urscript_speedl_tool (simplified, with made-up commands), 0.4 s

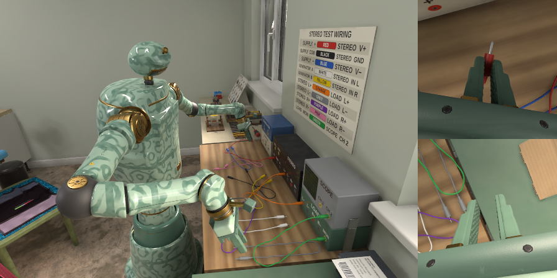R 57 548 498, 40 91 -5, -14 1 -99, 23. L 220 637 1396, 35 92 -16, -42 0 -91, 10. Base. Camera 707, -3 41 91, 100 7 0

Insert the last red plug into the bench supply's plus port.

right: speedl(in_tool([0.000, 0.000, 0.000, 0.00, 0.00, 0.00]), a=5)
right: rq_move(203)
left: speedl(in_tool([0.015, -0.087, 0.029, 0.30, 0.00, -0.67]), a=5)
left: rq_move(255)
set_base([0.000, 0.000, 0.000])
